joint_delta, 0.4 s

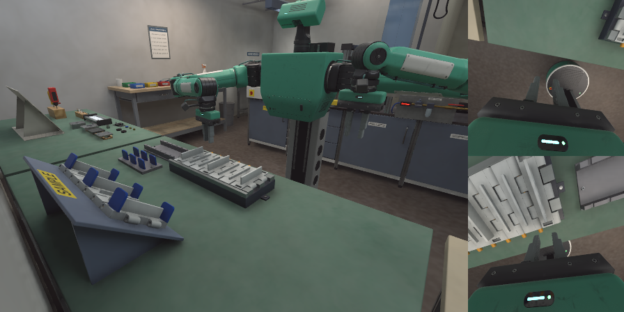R joints 80 39 -81 112 -97 95 -100, 526 -141 106, 0 0 -100, -15 -99 0, 26. L joints 94 80 -80 128 -81 100 50, 417 379 210, 0 -1 -100, 1 -100 1, 26. Torso joints 600. Base. Camera 1154 556 409, -69 -61 -38, -66 75 0

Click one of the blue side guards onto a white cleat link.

R514503524328502511672500 B500500500
